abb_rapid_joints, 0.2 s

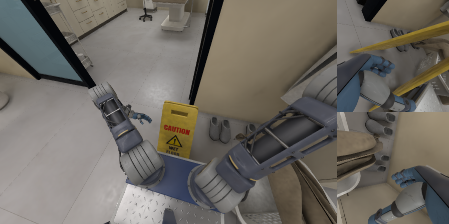R joints 36 31 -35 96 48 40 -139, 483 -639 639, -15 -66 -74, 80 36 -48, 80, tips 12 -7 104, 18 85 105, 3 86 105, -11 86 102. L joints 51 77 6 86 35 79 -49, 519 288 372, -53 -84 -6, -73 42 54, 70, tips 13 2 104, 18 -81 105, 3 -81 105, -10 -81 102. Torso joints 134. Head 14 54. Camera 132 18 1115, 56 14 -81, 25 -97 0
T_ROB_R: MoveAbsJ [36.2,31.2,-35.3,95.7,47.6,39.7,-138.8], vmax, fine, tool0;
T_ROB_R: g_MoveTo 80.3;
T_ROB_R: Set_thumb [12.3,-7.3,104.2];
T_ROB_R: Set_index [17.5,85.3,105.2];
T_ROB_R: Set_middle [2.9,85.9,105.2];
T_ROB_R: Set_ring [-10.6,85.9,102.0];
T_ROB_L: MoveAbsJ [51.3,76.5,6.1,85.8,35.2,78.5,-48.7], vmax, fine, tool0;
T_ROB_L: g_MoveTo 70.3;
T_ROB_L: Set_thumb [12.6,2.2,104.0];
T_ROB_L: Set_index [17.6,-80.6,105.1];
T_ROB_L: Set_middle [3.5,-80.7,105.2];
T_ROB_L: Set_ring [-10.4,-81.4,102.1];
Set_torso [134.5];
Set_head [14.3,54.3];

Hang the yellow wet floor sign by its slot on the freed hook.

T_ROB_R: MoveAbsJ [39.4,28.9,-37.6,98.2,50.0,42.2,-139.5], vmax, fine, tool0;
T_ROB_R: g_MoveTo 80.6;
T_ROB_R: Set_thumb [12.4,-7.4,104.4];
T_ROB_R: Set_index [17.4,86.1,105.6];
T_ROB_R: Set_middle [2.9,85.9,105.1];
T_ROB_R: Set_ring [-10.6,86.0,102.0];
T_ROB_L: MoveAbsJ [55.7,81.8,7.9,86.4,37.7,79.8,-52.0], vmax, fine, tool0;
T_ROB_L: g_MoveTo 70.5;
T_ROB_L: Set_thumb [12.8,2.3,104.0];
T_ROB_L: Set_index [17.6,-80.8,105.0];
T_ROB_L: Set_middle [3.5,-80.9,105.2];
T_ROB_L: Set_ring [-10.5,-81.2,102.2];
